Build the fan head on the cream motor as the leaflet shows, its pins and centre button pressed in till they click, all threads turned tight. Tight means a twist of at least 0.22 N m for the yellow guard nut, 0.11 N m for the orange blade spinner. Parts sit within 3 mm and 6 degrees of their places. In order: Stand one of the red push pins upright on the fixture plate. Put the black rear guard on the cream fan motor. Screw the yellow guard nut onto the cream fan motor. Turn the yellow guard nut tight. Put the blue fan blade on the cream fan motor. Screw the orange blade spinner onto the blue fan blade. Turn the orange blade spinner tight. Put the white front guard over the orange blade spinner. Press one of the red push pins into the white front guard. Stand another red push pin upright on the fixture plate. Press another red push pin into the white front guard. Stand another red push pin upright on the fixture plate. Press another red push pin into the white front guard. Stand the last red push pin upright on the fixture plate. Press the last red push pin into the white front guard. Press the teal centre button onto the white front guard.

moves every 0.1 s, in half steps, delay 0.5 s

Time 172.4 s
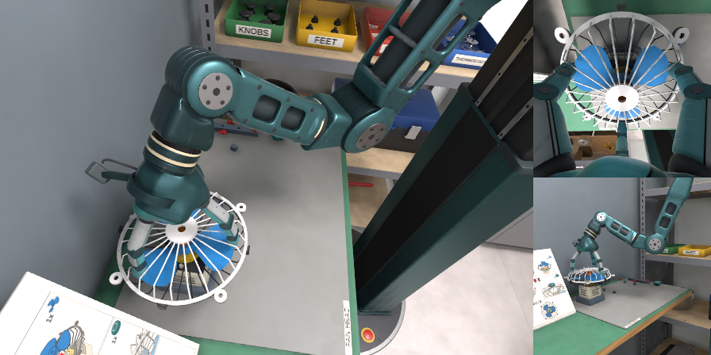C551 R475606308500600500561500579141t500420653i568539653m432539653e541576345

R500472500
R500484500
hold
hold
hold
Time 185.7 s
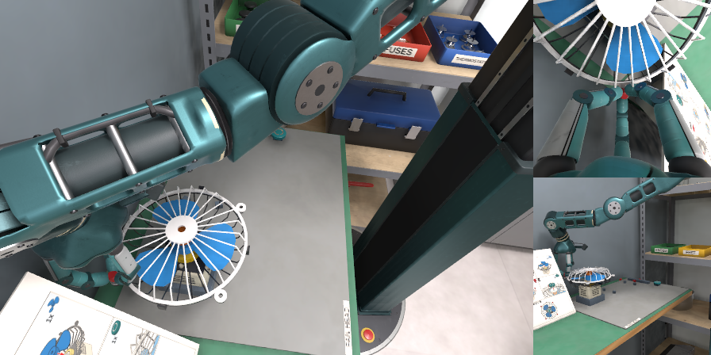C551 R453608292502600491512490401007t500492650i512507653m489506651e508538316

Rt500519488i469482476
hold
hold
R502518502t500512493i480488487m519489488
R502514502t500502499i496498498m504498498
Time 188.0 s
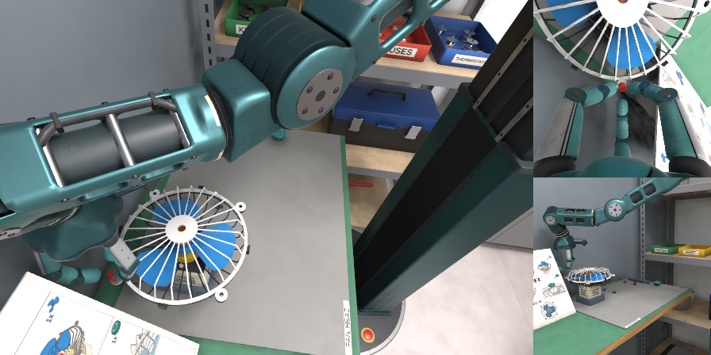C551 R453603292503600491512490401021t500481652i517510652m484509652e508540317

R502518498
R500520500
R498516500
R500510500
hold
hold
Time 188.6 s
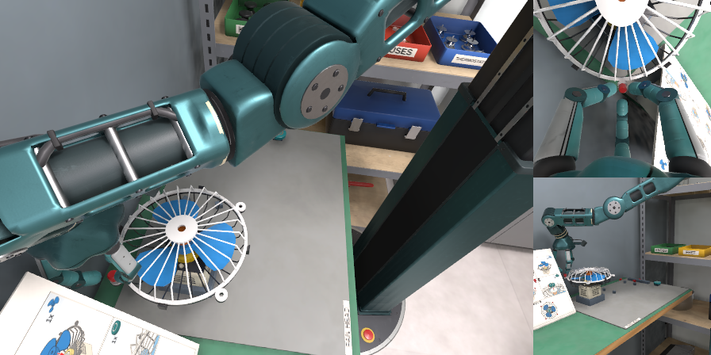C551 R453604292501600496512496401022t500481652i517510652m483510652e509537314

Rt500502500i498499500m502499500
Rt500504500i496498500m504498500
R500500502
Rt500499500i496498500m504498500
Ri496498500m504498500
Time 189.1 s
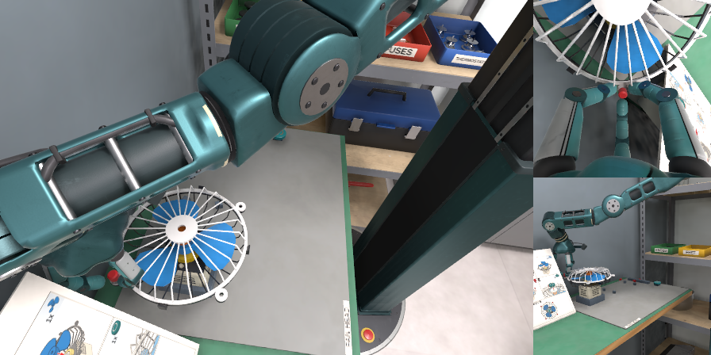C551 R453608292500600497512497401022t500481652i517510652m483510652e508536313

Ri500500501m504498500
Rt500505498i494497497m506497497
Rt500515493i482490488m517490488
Rt500522488i474485480m524486481
Rt500517492i479488486m518489487
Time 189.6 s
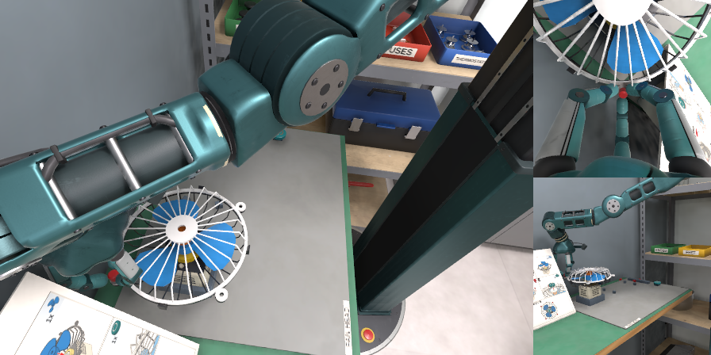C551 R453608292500600497512497401015t500485652i514508652m487508652e508536314

Rt500516492
hold
hold
hold
hold
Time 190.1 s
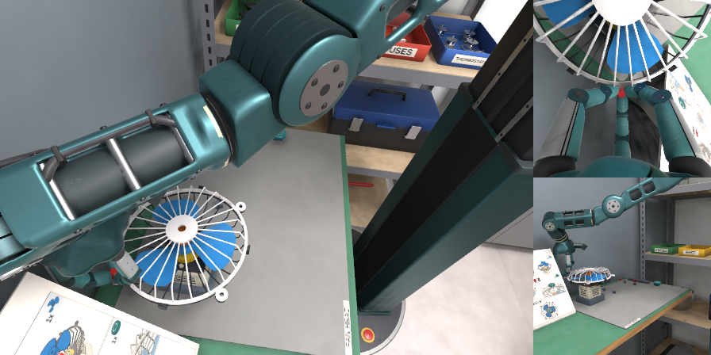C551 R453608292500600497512497401008t500485651i511506651m492505650e508536314

R498498500
hold
hold
R498498498t500515493i482490489m515492491
R500498496t500512494i486492491m511494493
Rt500509495i489494493m508495495
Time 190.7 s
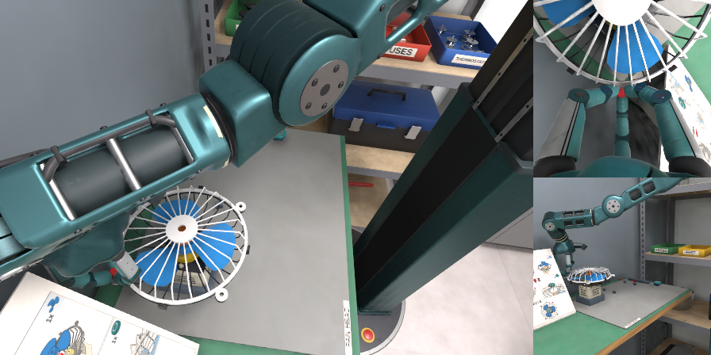C551 R453608292500600497512497401008t500486651i511506651m492505650e508536314

Rt500508496i491495495m507497496
Rt500507497i492496496m505497497
Rt500506498i493497497m505498498
Ri494497497m504498498
Rt500505498i494497497m504498498
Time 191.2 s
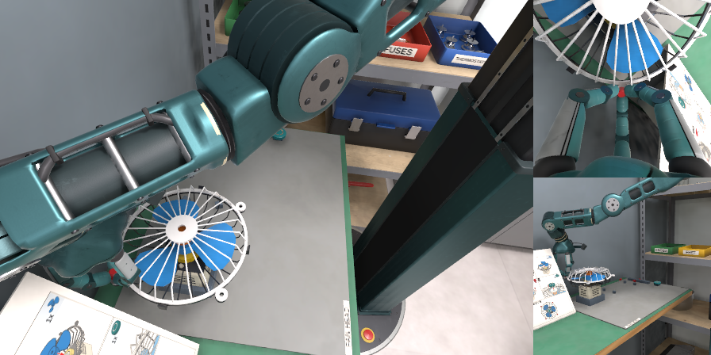C551 R453608292500600497512497401008t500486652i511506652m491505651e508535313

Ri494497497m504499498
Ri494498497m503499498
Ri495498498
R500500498i495498498m503499499
R498500496i495498498m503499499
Rt500504498i494498497m503499499
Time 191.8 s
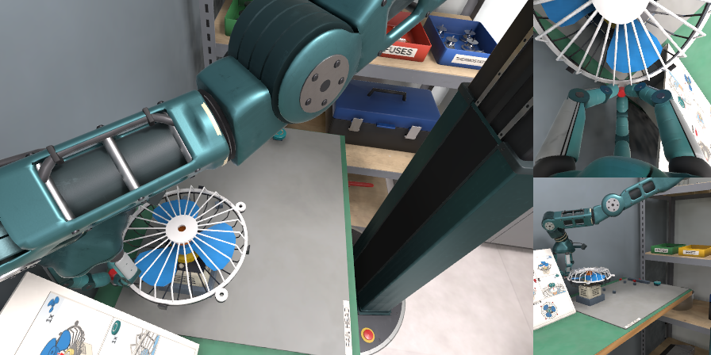C551 R453607291500600497512497401010t500485652i511507652m490506651e508535313

Ri494498497m503499498
Ri494498497m503499498
Ri494498497m503499498
Ri494499498m503500499
Ri495499497m503500499
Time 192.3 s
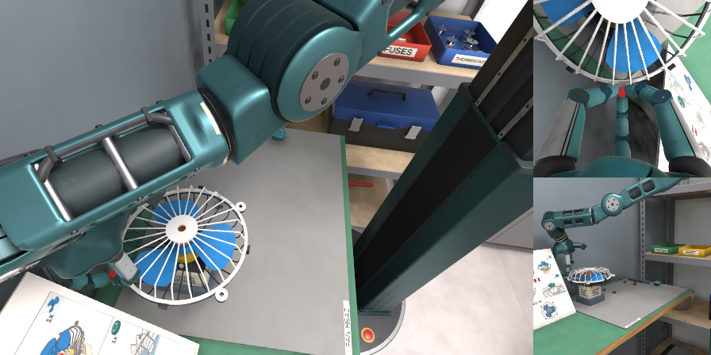C551 R453607291500600497512497401010t500485652i512507652m490506651e507534313

Ri494499497m503500499
Ri494499498m503500499
Ri494499498m503500499
Ri494499498m504500499
R500502498t500508496i489496494m509497495
Rt500514493i481492489m516493490
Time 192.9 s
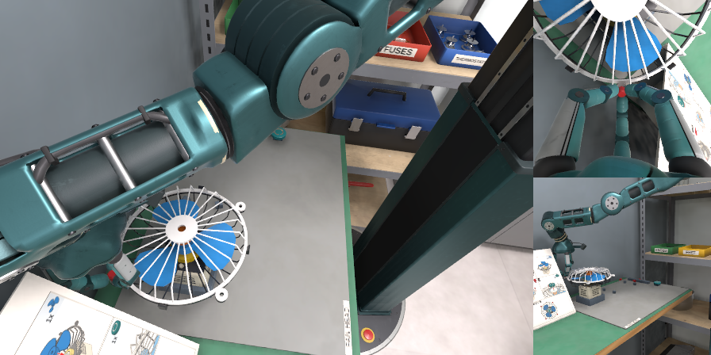C551 R453607291500600497512497401010t500485652i512507652m490506651e507533313

Rt500517491i478490486m519491488
R500504500i478490486m518491488
Rt500518490i477489484m519491487
R500504498t500520489i474488482m522490485
R500506498t500522487i472486479m524488482
R500510498t500523486i471486478m526487481
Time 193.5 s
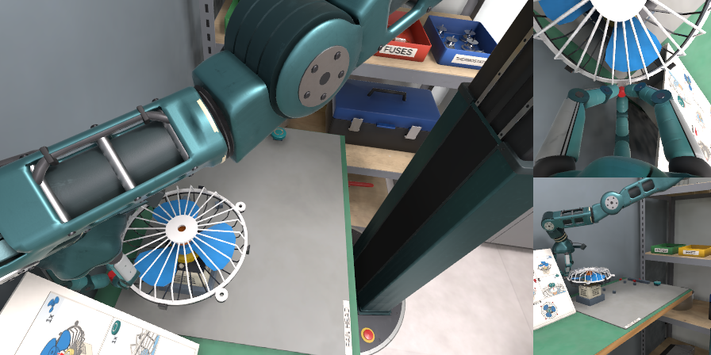C551 R453607291500600497512497401009t500486651i511507652m491505651e507533312

R500512500i471486478m525488481
R500514500i471486478m525488481e494482495
R502516500i471486478m525488482e494482495
R504518500i471486478m525488482e496488498
R504518502i471486478m525488482e498494498
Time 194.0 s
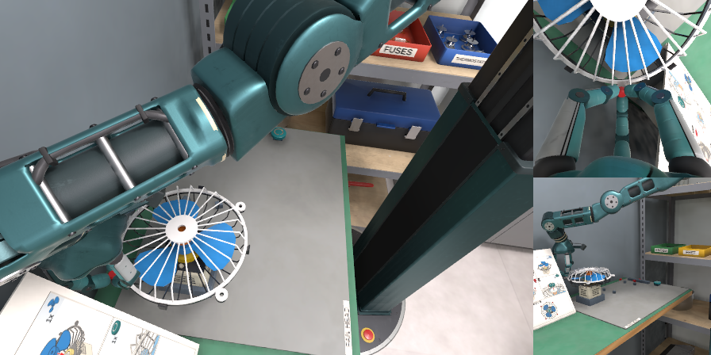C551 R453608291500600497512497401007t500486651i511506651m492505650e507532312

Ri471486478m525488482
Ri470486478m525488482
Ri470486478m525488482
Ri470486478m525488482
Ri470486478m525489482
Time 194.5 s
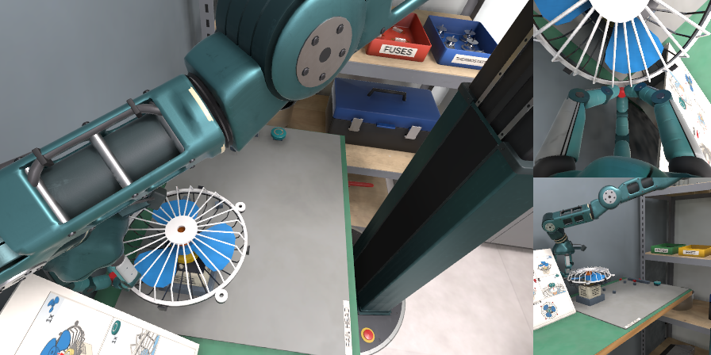C551 R453609291499600496512496401007t500487651i511506651m492505650e505527311

Ri470486478m525489482
Rt500512494i484493491m514494492
R502508500t500499500i499500500m501500500
R500506500i501500500m499500500
R500504500t500499500i501501500m499501500
R500502500t500498500i501501499m499501499e506510505
R500498500e506518505
R500486500e511534509
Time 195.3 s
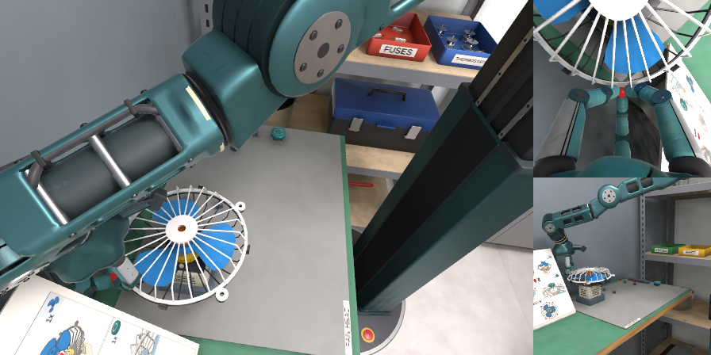C551 R453610291499600496512497401007t500487651i511506651m492505650e505526311

R500466502t500499500
R498452522502496498500
R493448558505488492500t500499501i502501501m496502502
R491458578505486494500i503502501m495503502
R495478578499490506500t500499501m495503502
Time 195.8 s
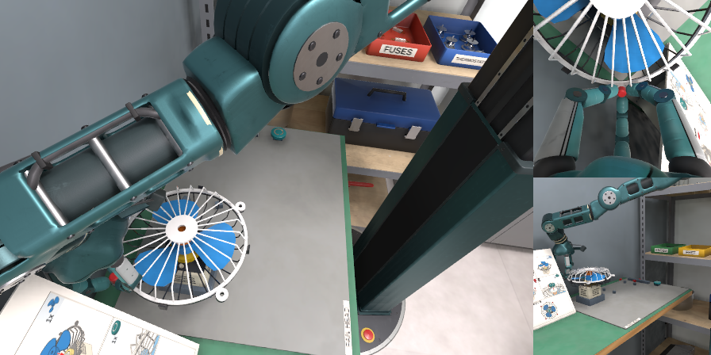C551 R453609291500600496512496401012t500484650i513508652m490506650e505529311

R502494572497492516500t500499501
R506500573496494522500t500499501
R511500581495496532500
R514502594494496540500
R519504604490496545500
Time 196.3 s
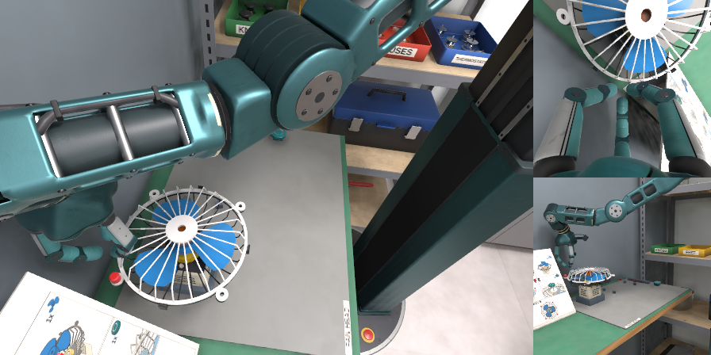C551 R452598300503600499518498402017t500482651i515509652m487508651e509542319

R520504610484494549500
R524500613489496537500
R524498609500500522500
R525500605511504509500
R525502603516506503500
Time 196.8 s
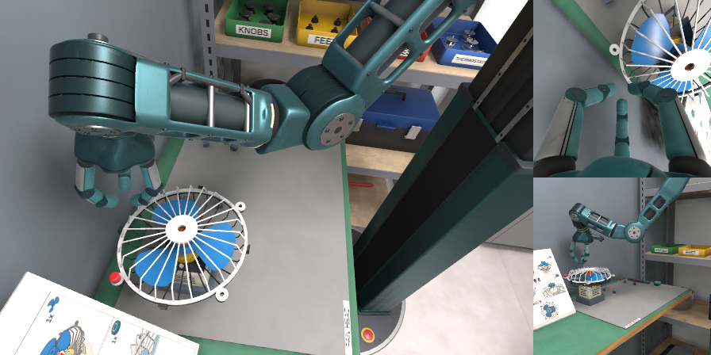C551 R453597321478597493524499403021t500481653i516510652m484509652e525565335

R527502603518508500500
R531504603520508498500
R533512601521508494500
R533524597519508488500
R534540591518508480500
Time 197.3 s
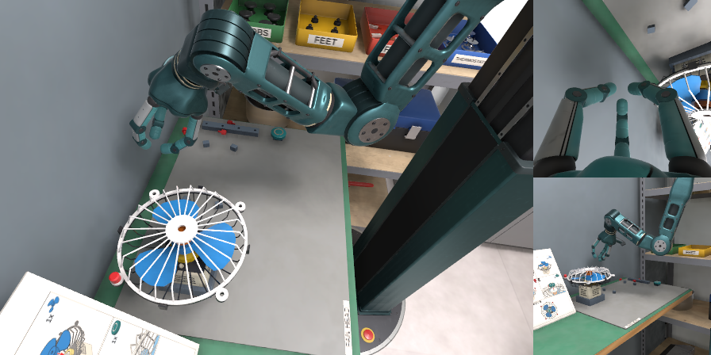C551 R459597351453587489526502404021t500481653i517510652m484509652e547578352

R533552585519506472500
R529566575516502461500
R528576565510498455500
R526582550506496450500
R521582538502494450500
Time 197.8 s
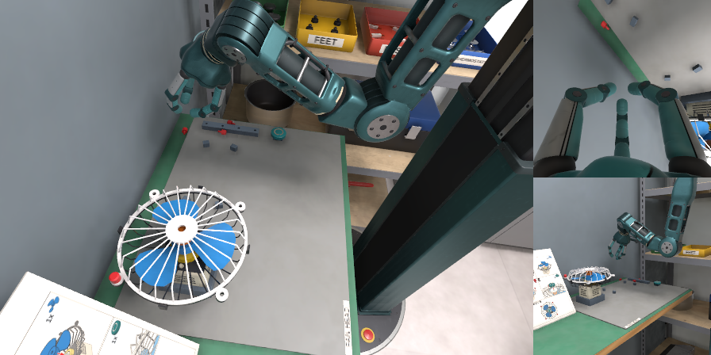C551 R467600379457590507521517404021t500481653i517510652m484509652e555580358

R516564526501496462500
R511542517500498474500
R505520507499498486500
R502506500
R502500500
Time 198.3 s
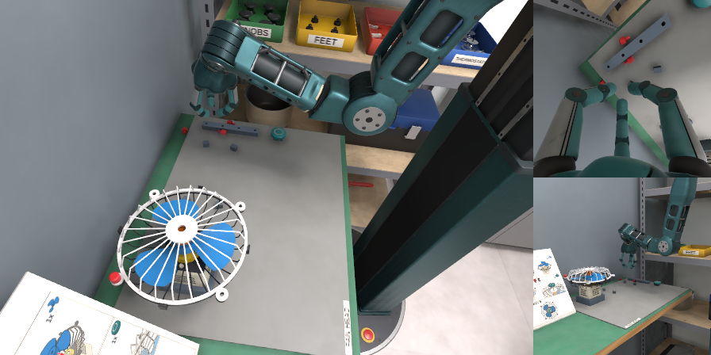C551 R476619398492598517528519406021t500481653i517510652m484509652e549579361

hold
hold
hold
hold
Rt500505500i496498500m504498500
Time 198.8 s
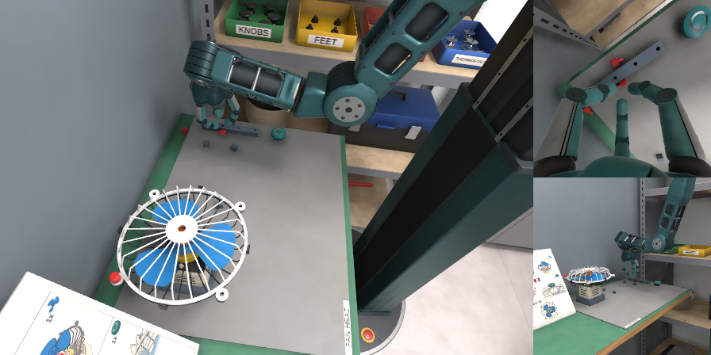C551 R480629402514598517534512407021t500481653i517510652m484509652e542577363

hold
Rt500505500i496498500m504498500
Rt500504500i496498500m504498500
Rt500502499i498499499m502499499
Rt500508496i490494495m510494495
Rt500501500i499500500m501500500
Rt500506497i493496496m507496496
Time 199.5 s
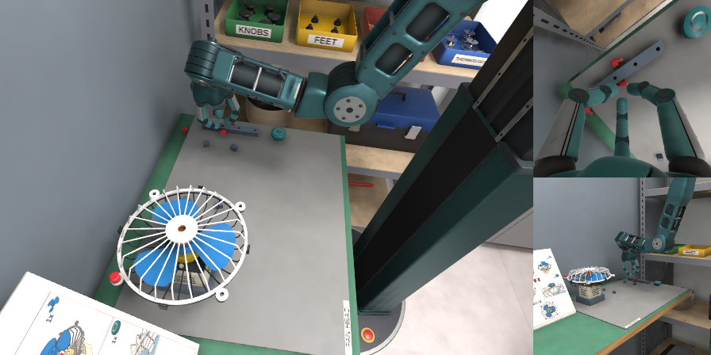C551 R480629403513598517534512407015t500485653i514508652m486508652e543577363

Rt500508496i490494494m510494494
Rt500498502i502501502m498501502
R504506504t500498501i501501501m499501501
R513518513500498500500t500501500i499500500m501499500
R517526518t500499501i501501501m499501501
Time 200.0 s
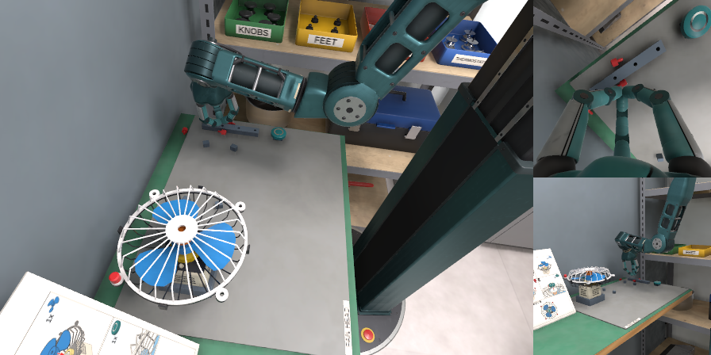C551 R480629403513598517534512407000t500492650i507504650m493504650e543577363

R513524513
R505518507
R502516502
R500512498
R499506494
R497502490
R497502488m498501501
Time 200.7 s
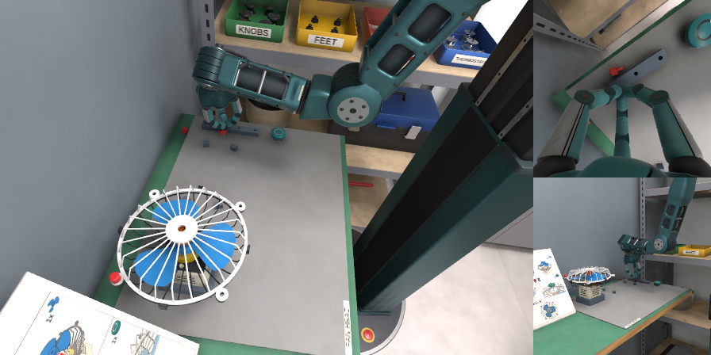C551 R482633405513598517534512407003t500490652i509505652m492505652e545578363

R497502488496500502500
R499504490492500501500m497502501
R499504492488500501500
R499506494484500503500m496502502
R500508496482500502500
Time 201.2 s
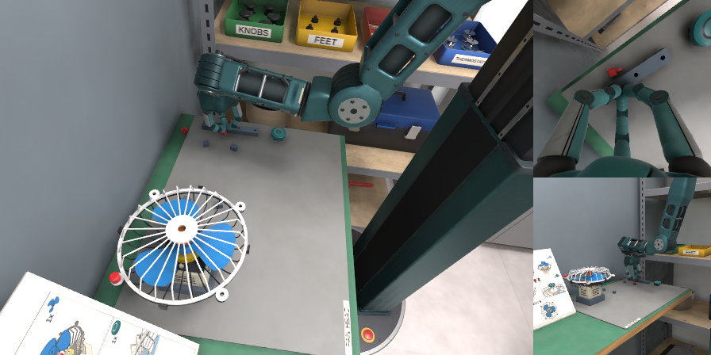C551 R482636405513598518534512407003t500489653i509505652m492504652e545578363

R500508498480500502500m495503503
R500508496484500503500
R501508494492500501500m494503504
R499504492m498501501
R499500490m501499500
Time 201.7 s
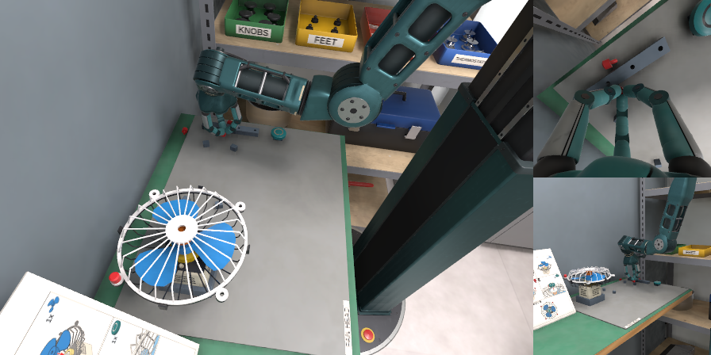C551 R482636402512599509534505406003t500489653i509505652m493504651e545578364

R499500488m502499499
R499500488t500500499m502499499
R497500492m502499499
R498498498m502499499
R500496500m502499499
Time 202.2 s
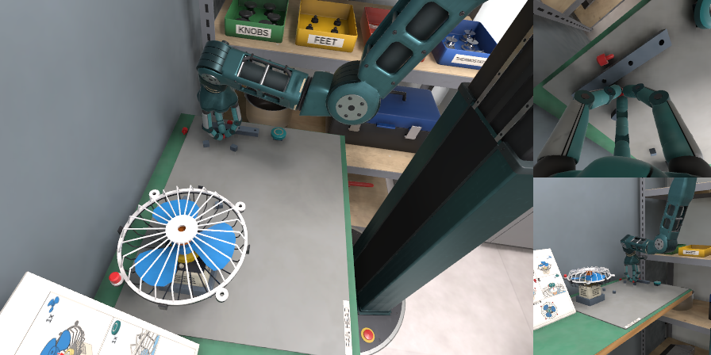C551 R481637400510600498534495406007t500489653i509505652m488507654e545578365

R500494500
hold
hold
hold
R500482500500498504500t500494500i505503500m495503500
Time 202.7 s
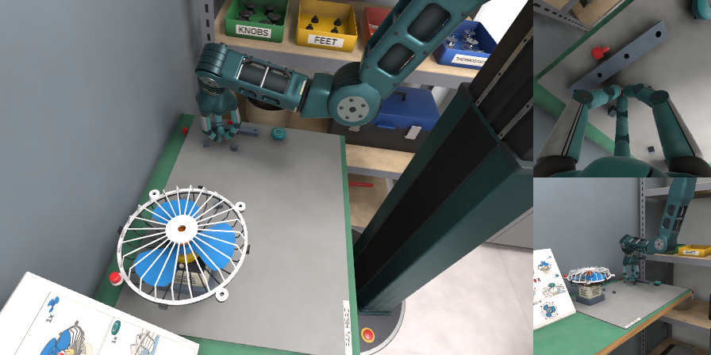C551 R481637398510600498534495406006t500489652i509505652m489506653e545578364

R500466498501496508500t500489500i510506500m490506500
R503468494503492512500t500489500i510506500m490506500
R503478490501488512500
R501488492501488508500
R498496496500490504500
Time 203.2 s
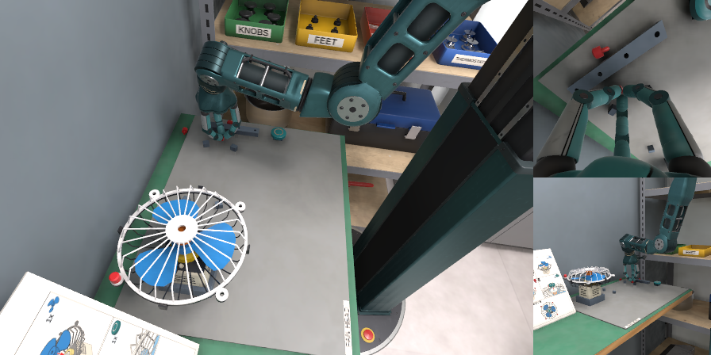C551 R481636397510600498534495406005t500489652i509505652m491505652e545578364

hold
R500502500
hold
hold
hold
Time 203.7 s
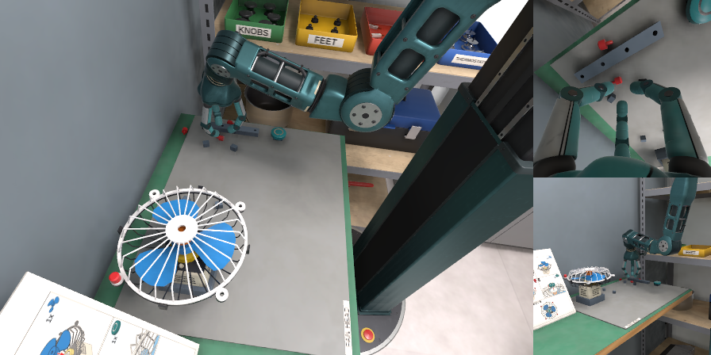C551 R481630396501600500542500409029t500477652i520511652m480511652e551579363

hold
hold
R502508502500510500500t500499500m501500500
R505518507500518500500t500505498i493496497m507496497
R505522507500522500500t500501500i499499500m502499500
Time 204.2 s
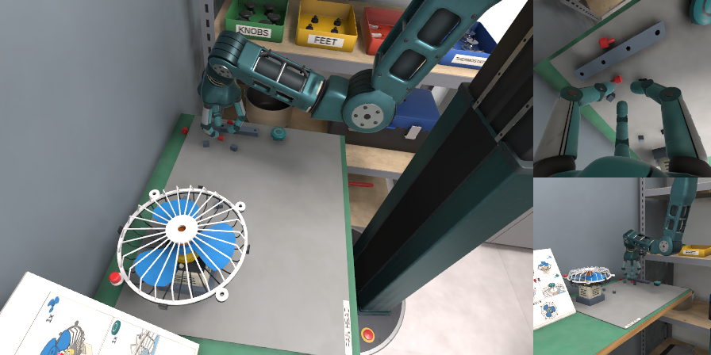C551 R481630396500600500544500410030t500477652i520512652m480512652e552580362

R505522507500522500500t500502500i497498499m504498499
R504522504502514500500t500509497i488493494m512493494
R502522502502508500500t500499501i501501501m499501501
R502522500t500505499i494496498m506496498
R500518500t500496503i507504504m493504504
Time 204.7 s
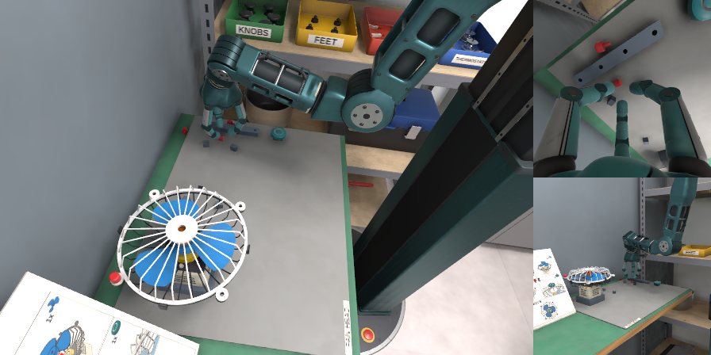C551 R482632397500600500536499407023t500479651i517510651m483510651e551579363

R500512500
hold
Rt500499500i502501501
hold
Rt500504500i498499500m503498500
